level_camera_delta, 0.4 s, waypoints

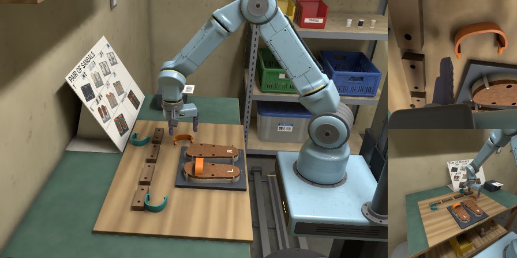R -60 653 1067, -1 100 0, 95 1 30, 72. Camera 718, 1 52 86, 100 -2 0

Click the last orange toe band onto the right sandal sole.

R509494507490448500500
